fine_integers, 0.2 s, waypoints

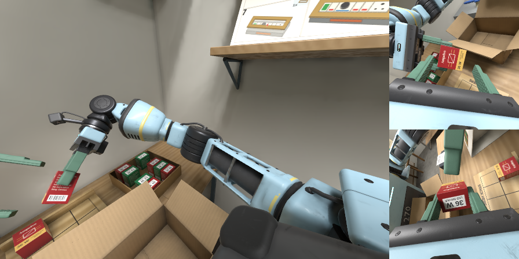R 562 -35 228, -42 71 -56, 86 13 -49, 53. L 576 25 244, -50 -75 -43, -45 65 -61, 84. Base. Camera 183 -69 468, 59 -68 -44, -75 -66 0
56215,-3468,22762,-16090,-14578,-2329,5326,57616,2451,24426,2539,-21812,10520,8400,0,0,0

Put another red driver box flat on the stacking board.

56217,-3500,22781,-16094,-14576,-2329,4346,56648,458,23892,2585,-21798,10421,8400,-16,17,0
